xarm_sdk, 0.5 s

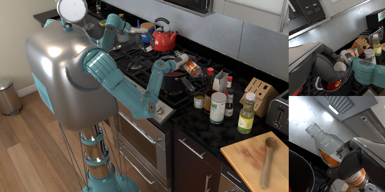R 606 -145 1157, 70 -2 -72, 69 -23 68, 38, tips 16 19 124, 21 74 125, 4 71 126. L 395 -56 1315, 17 -40 -90, -94 20 -27, 25, tips 16 -24 124, 21 -64 125, 5 -63 125. Camera -377 -1111 1993, 45 66 -60, 79 -60 -7
right.set_servo_cartesian([605.6, -144.5, 1157.3, 136.5, -8.6, 79.6])
right.set_gripper_position(340)
right.move_thumb(15.7, 19.0, 123.7)
right.move_index(21.5, 73.5, 124.7)
right.move_middle(4.4, 71.3, 125.6)
left.set_servo_cartesian([394.8, -56.0, 1314.6, -163.3, -19.9, -107.8])
left.set_gripper_position(217)
left.move_thumb(16.0, -24.0, 124.1)
left.move_index(21.4, -63.8, 125.1)
left.move_middle(4.7, -63.4, 125.1)

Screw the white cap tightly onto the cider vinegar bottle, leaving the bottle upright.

right.set_servo_cartesian([602.9, -137.9, 1166.6, 136.7, -14.4, 79.6])
right.set_gripper_position(210)
right.move_thumb(16.8, 39.0, 120.4)
right.move_index(21.0, 62.7, 123.4)
right.move_middle(4.5, 63.3, 123.2)
left.set_servo_cartesian([394.6, -56.0, 1314.7, -163.3, -19.9, -107.8])
left.set_gripper_position(87)
left.move_thumb(17.2, -46.9, 117.1)
left.move_index(20.2, -51.4, 121.1)
left.move_middle(4.7, -53.1, 120.4)
